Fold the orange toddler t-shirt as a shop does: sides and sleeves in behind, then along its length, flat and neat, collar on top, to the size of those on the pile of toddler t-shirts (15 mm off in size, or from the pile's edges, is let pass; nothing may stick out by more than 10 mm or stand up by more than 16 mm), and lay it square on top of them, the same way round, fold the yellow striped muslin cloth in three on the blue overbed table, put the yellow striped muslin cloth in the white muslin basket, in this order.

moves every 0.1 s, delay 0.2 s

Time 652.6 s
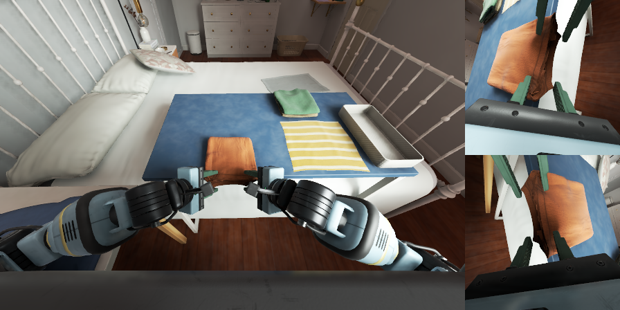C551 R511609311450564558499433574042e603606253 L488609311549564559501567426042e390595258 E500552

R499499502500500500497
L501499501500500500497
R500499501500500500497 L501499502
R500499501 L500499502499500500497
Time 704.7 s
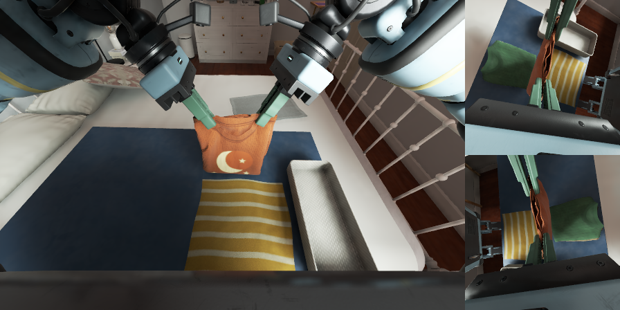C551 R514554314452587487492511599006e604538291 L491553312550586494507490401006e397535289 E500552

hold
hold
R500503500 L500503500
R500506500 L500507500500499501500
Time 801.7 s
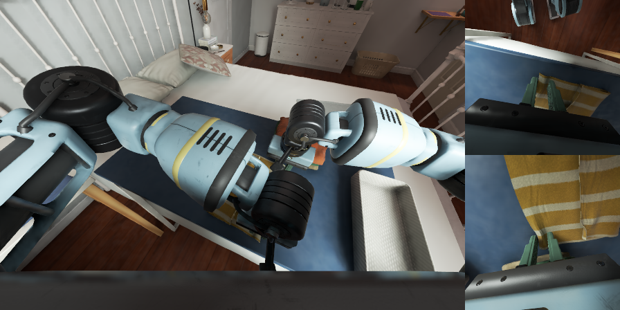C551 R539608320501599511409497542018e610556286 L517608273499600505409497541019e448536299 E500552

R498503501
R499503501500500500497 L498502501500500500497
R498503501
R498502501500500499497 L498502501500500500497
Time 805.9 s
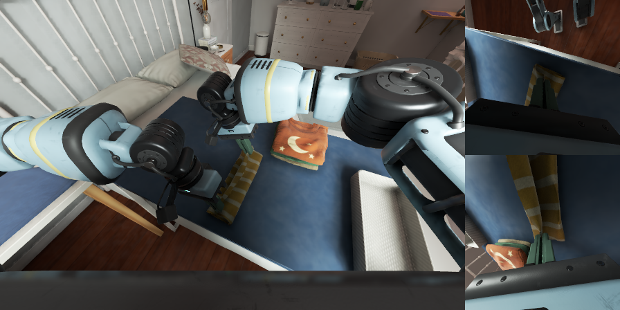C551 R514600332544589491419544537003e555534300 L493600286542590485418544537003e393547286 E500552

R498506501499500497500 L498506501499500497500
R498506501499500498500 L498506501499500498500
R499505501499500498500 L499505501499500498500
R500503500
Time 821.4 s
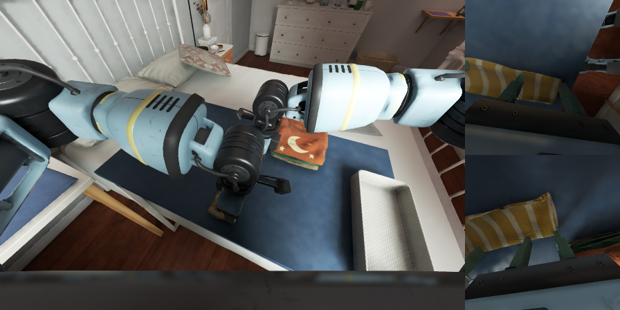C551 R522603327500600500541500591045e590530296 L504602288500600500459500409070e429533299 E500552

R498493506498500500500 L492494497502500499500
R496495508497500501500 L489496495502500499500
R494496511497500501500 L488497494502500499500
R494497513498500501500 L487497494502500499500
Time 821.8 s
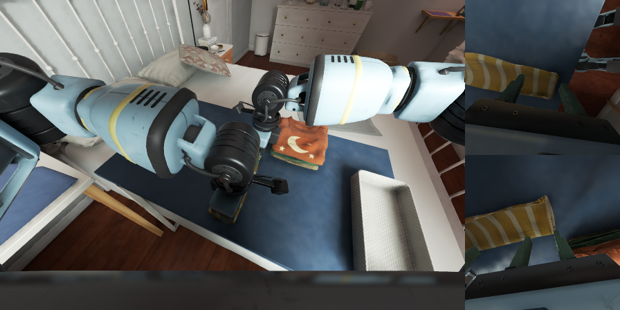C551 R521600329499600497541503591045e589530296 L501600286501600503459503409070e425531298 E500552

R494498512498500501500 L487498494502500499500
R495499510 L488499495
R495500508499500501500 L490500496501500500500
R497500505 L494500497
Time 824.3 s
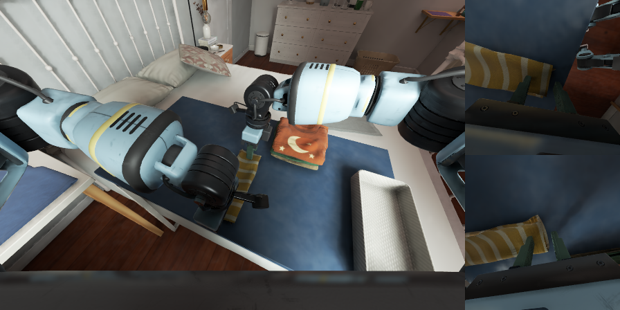C551 R518607336498600495541505591036e582535299 L494607284502600505459506409046e420534298 E500552

L500500500500500500497
hold
R500501500 L500501500500500500497
R500503500 L500502500
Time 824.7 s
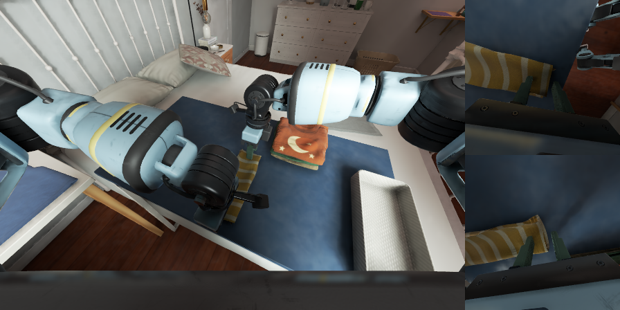C551 R518607336498600495541505591036e582535299 L494607284502600505459506409040e420534298 E500552

R500504500 L500502500500500500497
R500503500 L500502500
R500503500 L500502500
R500503500 L500502500
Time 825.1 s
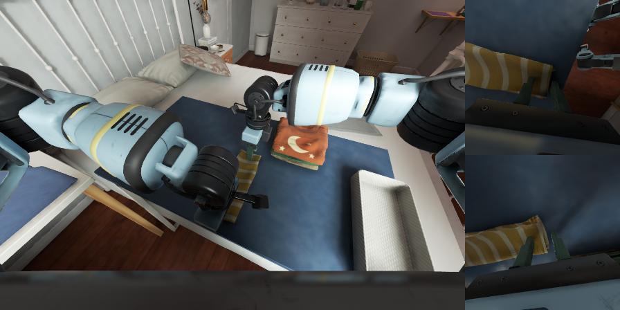C551 R518608336498600495541505591036e582535299 L494607284502600505459506409034e420535298 E500552

R500503500 L500502501
R500504500 L500502501
L500502500500500500497
R500503500 L500503500
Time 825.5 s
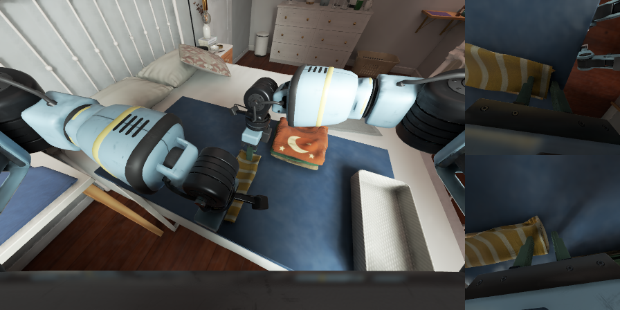C551 R518608336498600495541505591036e582536299 L495608284502600505459506409034e420535298 E500552

hold
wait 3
R500503499500500500497 L499502500499500500497
R499503499 L500502501
R499503498500500500497 L500502501499500501497
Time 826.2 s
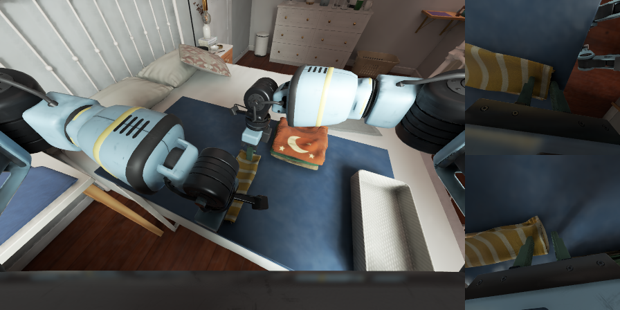C551 R518608336498600495541505591036e582536299 L495608284503600505459506409031e420536298 E500552

R499503498500500500497 L500502502
R499503498500500500497 L500503502500500500497
R499503498500500500497 L500502502
R499503498501500500497 L500502502500500500497
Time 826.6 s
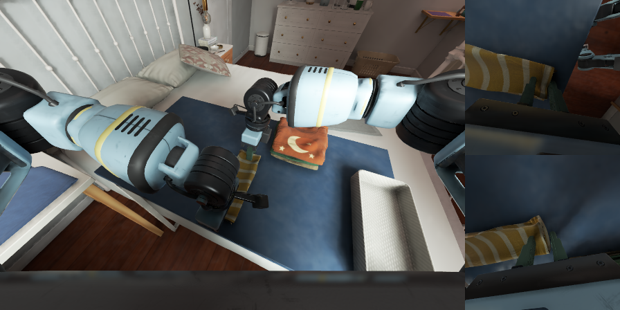C551 R517608335498600495541506591028e582536299 L495608285502600505459505409023e420536298 E500552

R499503498500500499497
R499503498500500499497 L501502502499500500497
R499503498
R500503498500500500497 L501502502500499501497
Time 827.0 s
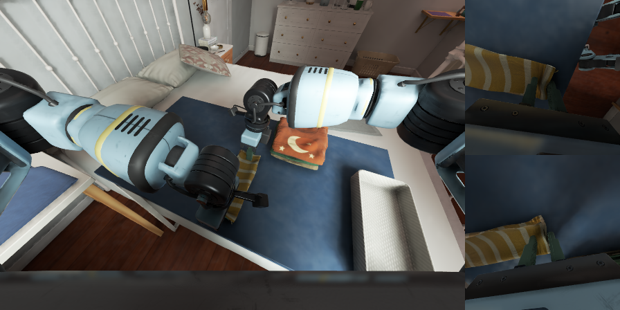C551 R517608335498600495541505591022e582536299 L495608285503600505458506409020e420536298 E500552

R500503498
R500503498500500500497 L500502502500500500497
R499503497 L500502503
R499503498500500500497 L501502503499500500497
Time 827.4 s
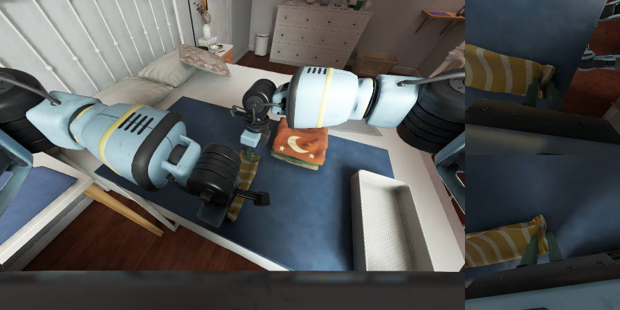C551 R516608334498600495542505591017e582535299 L495608286502600505459506409015e420536298 E500552

R499504498
R500503498500499500497 L500503502500500500497
R500503498 L500502501
R500504499500500500497 L500502500500500500497
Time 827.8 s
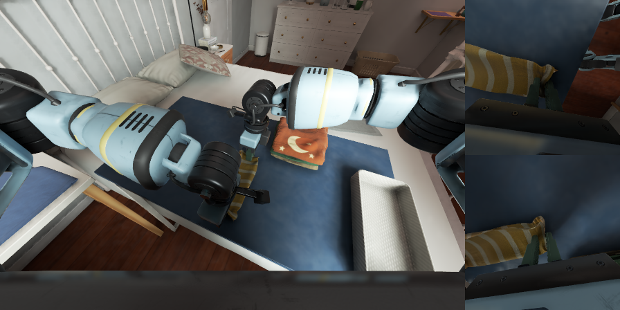C551 R516608333498600496542505591014e582535299 L496608287502600505459505409011e420536298 E500552

hold
R500503500499500500497
hold
R500503499500500500497 L500503500500500500497
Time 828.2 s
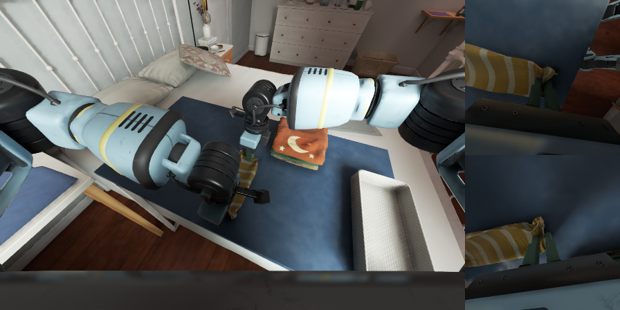C551 R516608333498600496541505591012e582535299 L496608287503600505458506409008e420536298 E500552

hold
R500504500500500500497
hold
hold
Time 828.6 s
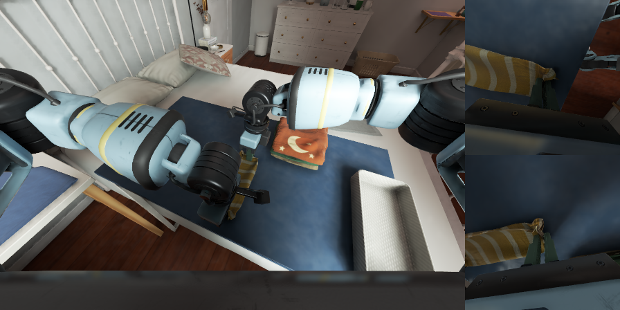C551 R516608333498600495541505591005e583535299 L496608287503600506458506409005e420536298 E500552

hold
L499503500499500501500
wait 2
R500503501 L500502500
hold
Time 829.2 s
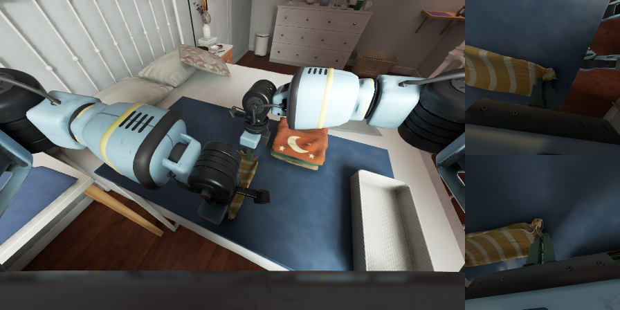C551 R516608333498600495541506591005e582535299 L496608287502600505458506409005e420536298 E500552

R500502500 L500501500500499500500
R500499500499500500497 L499498500501499500500
R500496500 L499495501502500500500
R500492500498499501500 L500491501
R500488500 L500488500501500499500
R500486500498500501500 L500486500502500499500
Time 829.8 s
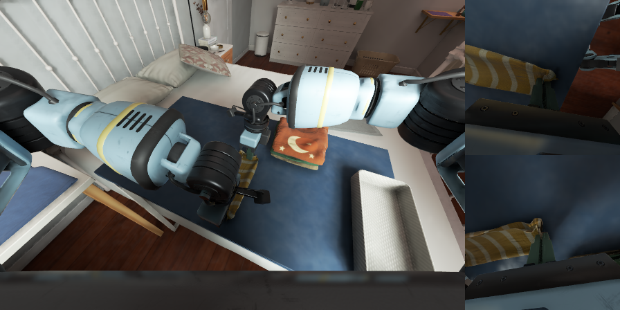C551 R516607333497600494541507591003e582535298 L496607287502600507459507409004e420534298 E500552

R500485499498500501507 L500485500502500499500
R500485499498500501500 L500485500
R500484500498500501500 L500484500502500499500
R500483500498500501500 L500483500502500499500
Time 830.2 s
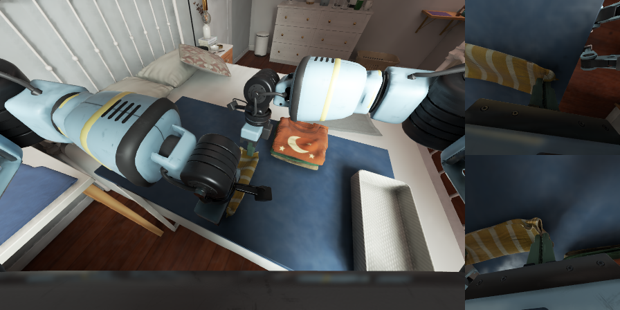C551 R516601332496599491541510591003e583532298 L496600287504599509459510409004e419530297 E500552

R500482499498500500500 L500482500502500499500
R500482499498500501500 L500482500
R500482500498500501500 L500482500501500499500e498485496
R501482500498500501500e499491500 L500482501502500499500e498485496
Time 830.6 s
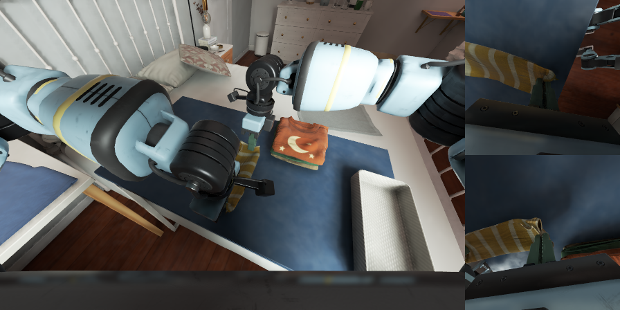C551 R516593332495599488541513590003e583529298 L496593287505599512459513410004e418526296 E500552

R500483499498500500500 L500483500
R500483500 L500484500501500500500
R500487500499500500500 L500487500501500500500
R500491500499500501500 L500491501
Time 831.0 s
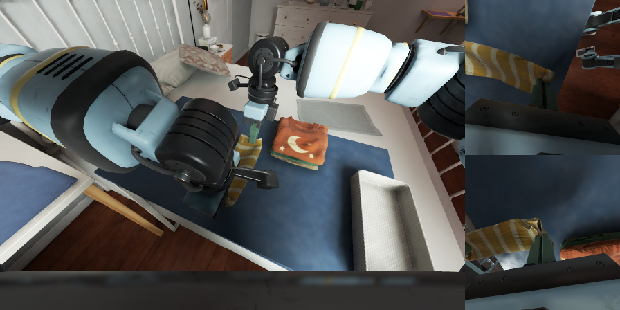C551 R516586332494599485541516590003e583526297 L496585287506599514459515410004e417521295 E500552

hold
hold
hold
hold
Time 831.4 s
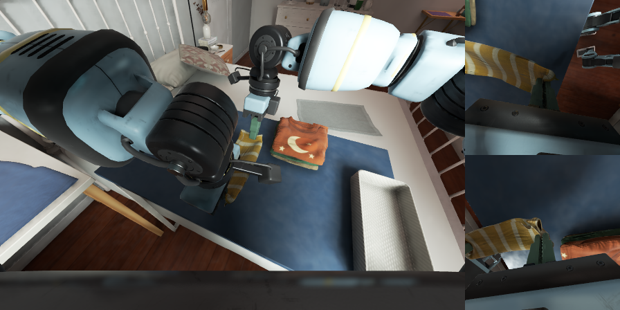C551 R516583332493599484541517590003e583525297 L496582287506599515459516410004e417519294 E500552

hold
B500499499
B499497496
B498495492
B498493489
B498492488
B498493490
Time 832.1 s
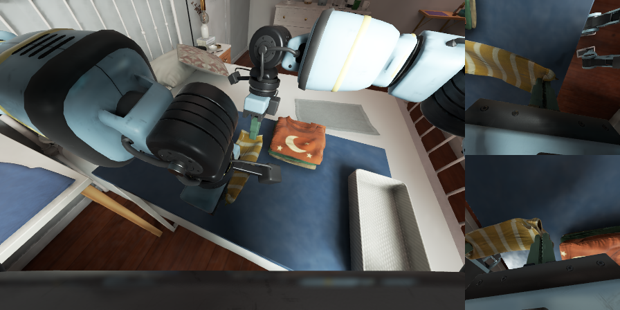C551 R516583332493599484541517590003e584525297 L496582287506599515459516410004e418520295 E500552

B498495493
hold
hold
hold
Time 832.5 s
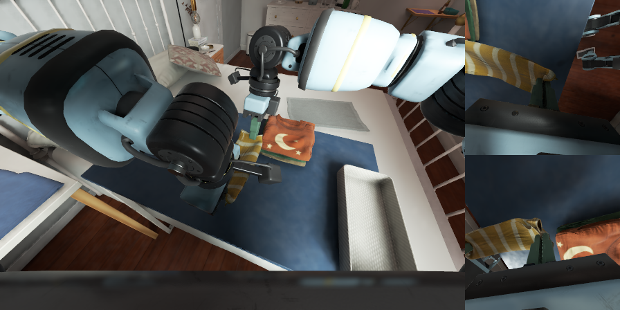C551 R516583332493599484541517590003e583525297 L495582287506599515459516410004e417520294 E500552

L500500500 B500499499
B500498498
B500498497
B499498497
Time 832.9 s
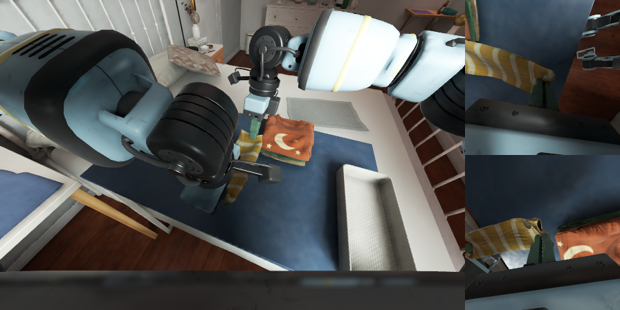C551 R516583332493599484541517590003e583525297 L496582287506599515459516410004e417519294 E500552

B499498497
B499498496
B499497496
B499497496
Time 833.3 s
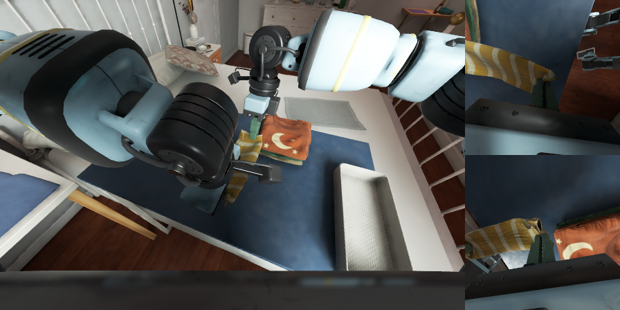C551 R516583332493599484541517590003e583525297 L496582287506599515459516410004e417520294 E500552

B499496495
B499496494
B499496494
B499496494
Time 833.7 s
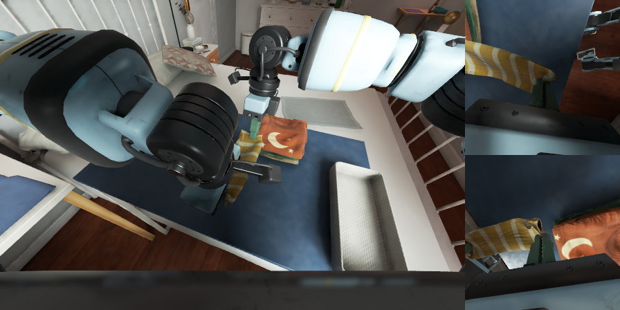C551 R516583332493599484541517590003e584525297 L496582287506599515459516410004e417520294 E500552

B499496494
B498496494
B498495493
B498495493
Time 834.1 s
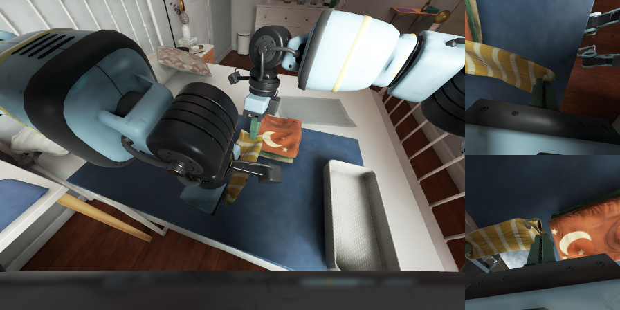C551 R516583332493599484541517590003e584525297 L496582287506599515459516410004e417520294 E500552

B499495493
B499495493
B498495492
B498495492
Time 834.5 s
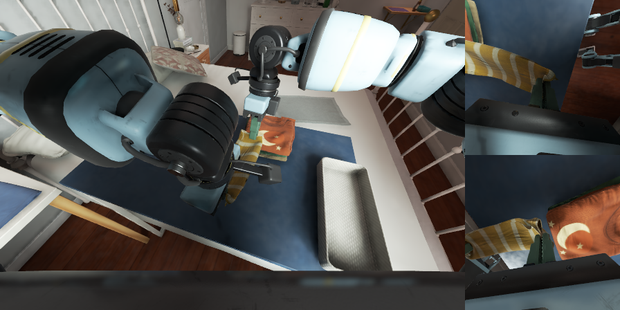C551 R516583332493599484541517590003e584525297 L496582287506599515459516410004e417520294 E500552

B498495492
B499495493
B499495493
B498495492
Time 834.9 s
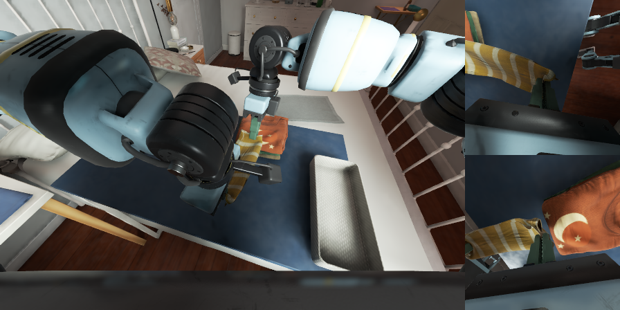C551 R516583332493599484541517590003e584525297 L496582287506599515459516410004e417520294 E500552

B498495492
B498495493
B499495493
B499495493
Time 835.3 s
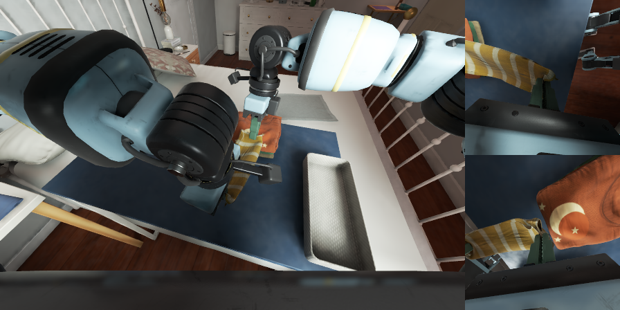C551 R516583332493599484541517590003e584525297 L496582287506599515459516410004e417520294 E500552

B499495494
B498496494
B498496494
B499496494
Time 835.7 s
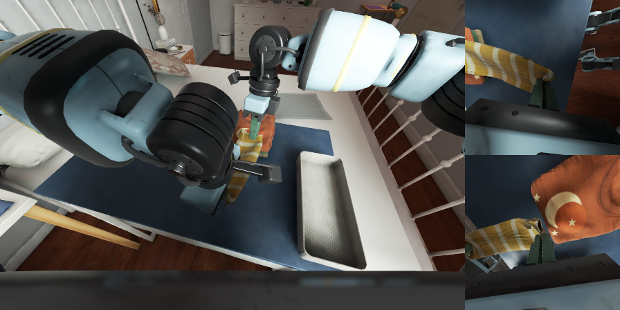C551 R516583332493599484541517590003e583525297 L496582287506599515459516410004e417520294 E500552

B499496495
B499497495
L500500500 B499497495
B499497496
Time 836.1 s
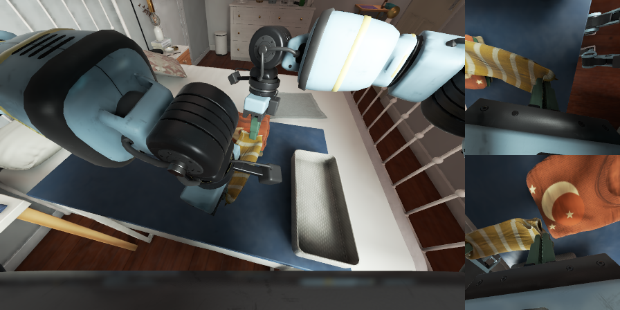C551 R516583332493599484541517590003e583525297 L496582287506599515459516410004e417519294 E500552

B499497496
B499498497
B500498497
hold
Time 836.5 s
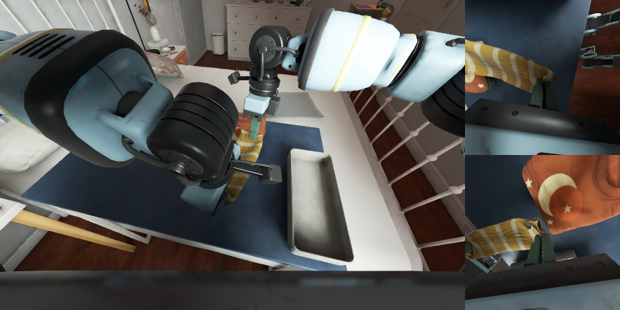C551 R516583332493599484541517590003e583525297 L496582287506599515459516410004e417520294 E500552

B500499498
hold
B499499499
B499499499
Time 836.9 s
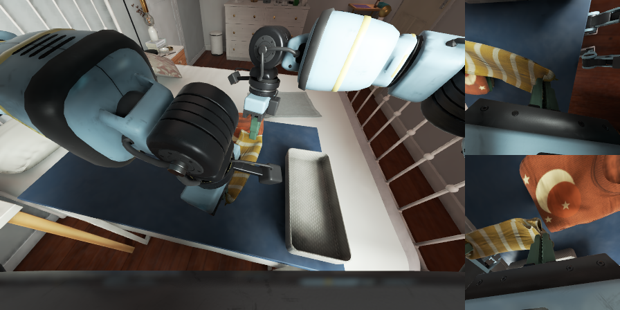C551 R516583332493599484541517590003e583525297 L496582287506599515459516410004e417520294 E500552

B498495493
B496487482
B493479470
B491473461
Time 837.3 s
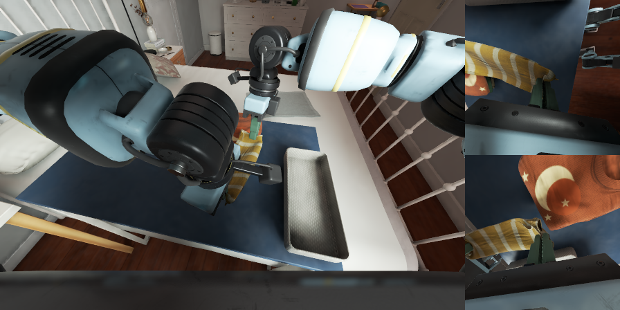C551 R516583332494599484541517590003e586525296 L496582287506599515459516410004e420519295 E500552

B490470456
B490470456
B490473460
B492478467
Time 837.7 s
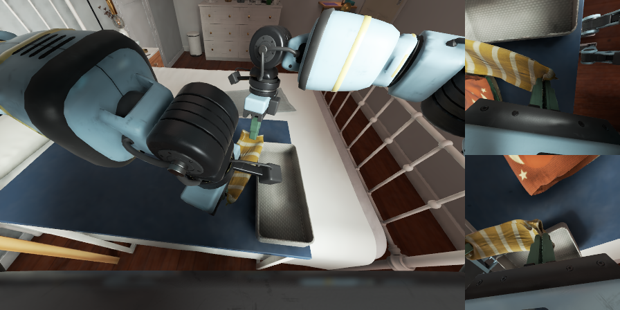C551 R516583332493599484541517590003e586525295 L496582287506599515459516410004e420520295 E500552

B494484476
L498500500500500499500 B497492488
hold
hold
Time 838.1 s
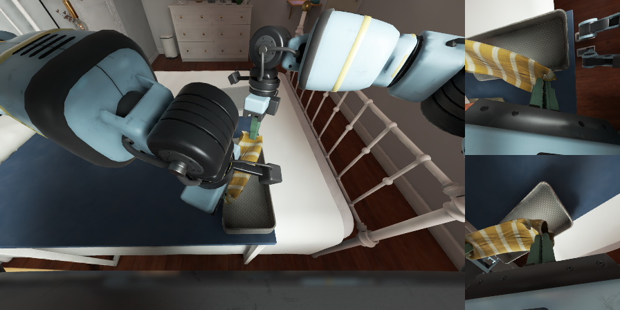C551 R516583332493599484541517590003e583525297 L495582287506599515459516410004e416520294 E500552

hold
L501500500
hold
hold
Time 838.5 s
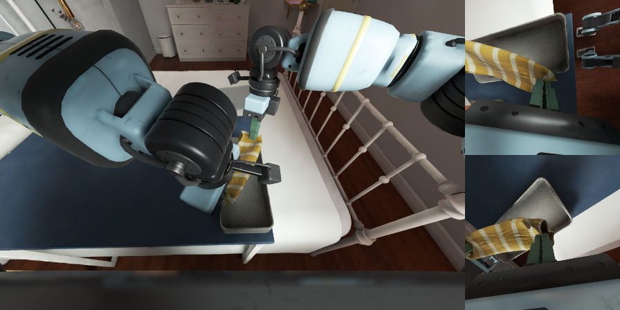C551 R516583332493599484541517590003e583525297 L496582287507599515459517410004e417520294 E500552

hold
R499500501500498500500 L502500499500498500500
R497500501500496500500 L504501499500496500500
R496501501500495500500 L505501498501495500500
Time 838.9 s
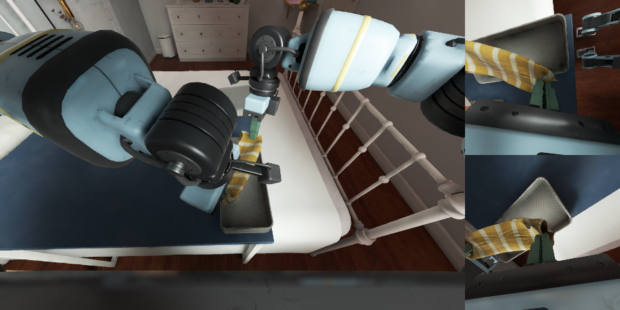C551 R516583332493599484540517590003e583525297 L496582287507599515460517410004e417520294 E500552

R495501502500494500500 L505501498501494500500
R494501502500493500500 L506501498500493499500
R494501502500492501500 L507502498500491499500
R493502502500491501500 L508502498500490500500
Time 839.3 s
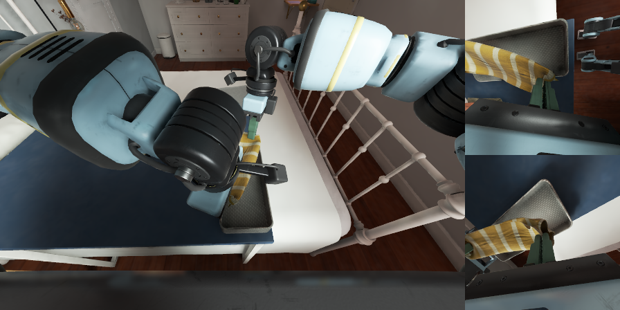C551 R514583333495599484533517593003e580526298 L498583286505599516467517407004e420519295 E500552

R493502502500490500500 L509502498500491500500
R493502502500490500500 L510502498500491500500
R492501502500490500500 L509501498500490500500
R493501501500491500500 L509501499501490500500
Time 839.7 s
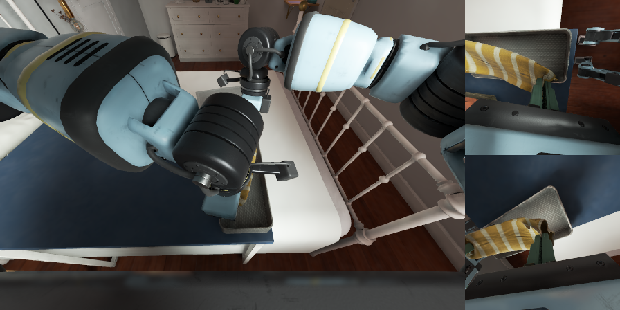C551 R511584334497598483519518597003e575527299 L501584285504599517481517403004e426519296 E500552

R493502500501491500500 L508502499501491500500
R494502500501492500500 L507501499500492500500
R495501500500493500500 L507501499500493500500
R496501500500494500500 L506501500500495500500
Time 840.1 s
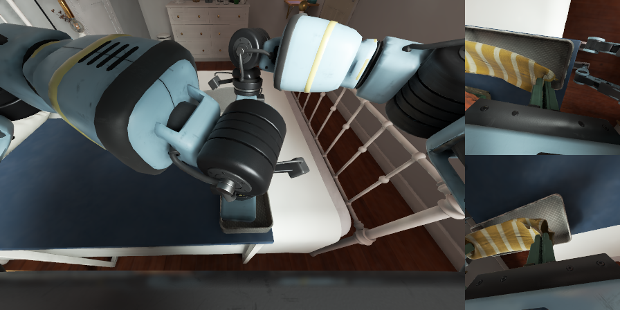C551 R508584334499599483505517598003e571528299 L505584285501598518495518402004e432518297 E500552

R496501500500496500500 L504501500500496500500
R498501500500498500500 L502500500
R499500500
hold
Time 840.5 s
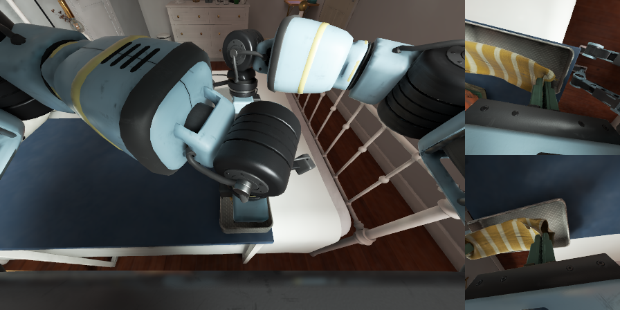C551 R506585334500599483498517599003e569528300 L507585285500598518502518402004e434518297 E500552

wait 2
R501502500499500500500 L500503500
R501505501 L501505501
R502508501499500500500 L502508501501500500500
R502509501499500500500 L502509501
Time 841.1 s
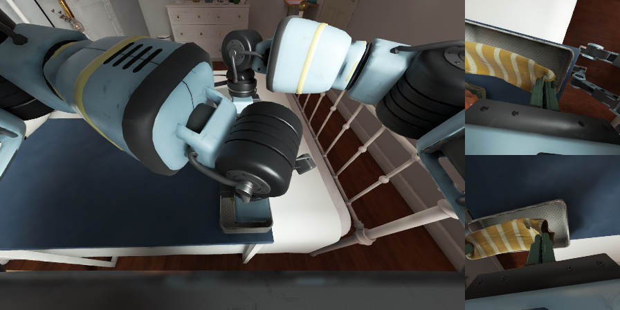C551 R506585334500598482498518598003e569529300 L508585285500598518502518402004e435519297 E500552

R503510502498500500500 L502511501501500500500
R502512502 L502512501502500500500
R501513501498500500500 L501512501502500500500
R501513501498500500500 L501513500502500500500e504503501
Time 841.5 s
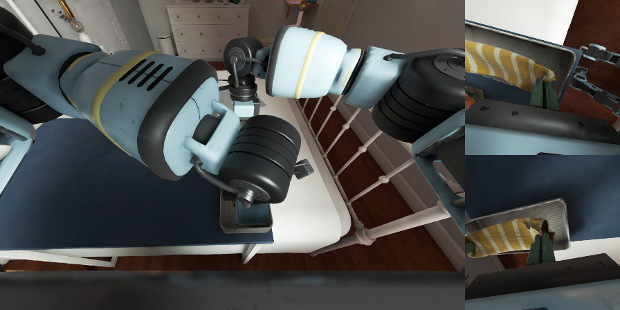C551 R507589335500598480498520598003e569532300 L508590285499598519502519402004e436521298 E500552

R500514500498500500500 L500514500502500500500e506502500
R500514500498500500500 L500514500503500500500
R500513501498500500500 L500513500503500500500
R500513501497500500500 L500513500503500500500
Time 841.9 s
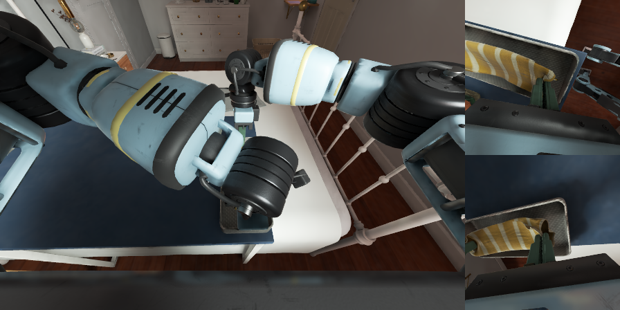C551 R508595335500597477498523597003e568536300 L509595285499597522502522403004e439522298 E500552

R500513500497500500500 L500512500503500500500
R500511500497500500500 L500511500503500500500
R500510500497500500500 L500510500503500500500
R500509500497500500500 L500508500503500500500
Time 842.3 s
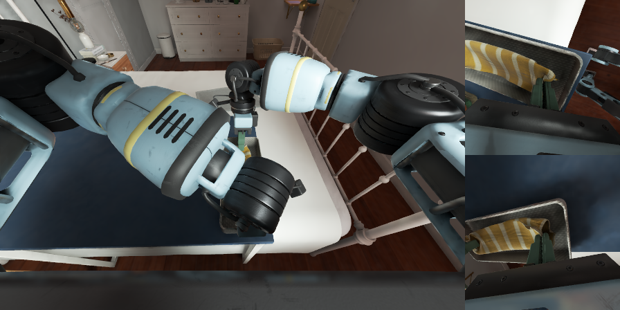C551 R508601335500596473498527596003e566539301 L509601285499596527502527404004e441525298 E500552

R500507500 L500507500
R500505500499500500500 L500505500501500500500
R500503500499500500500 L500503500501500500500
R500501500
